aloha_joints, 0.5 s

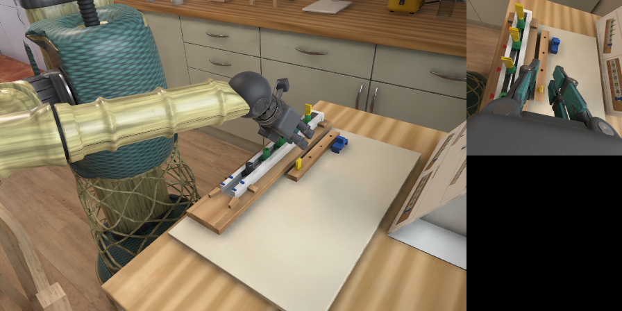R joints 109 22 80 109 118 41 -18, 606 245 126, -8 68 -73, 99 11 0, 28. Torso joints 447. Base. Camera 1089 -270 587, -67 45 -59, 60 79 -8
[1.901, 0.382, 1.403, 1.898, 2.068, 0.711, -0.315, 0.25, 0.447, 0.000, 0.000, 0.000]

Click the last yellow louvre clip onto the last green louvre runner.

[1.799, 0.379, 1.456, 1.841, 2.129, 0.799, -0.524, 0.25, 0.447, 0.000, 0.000, 0.000]
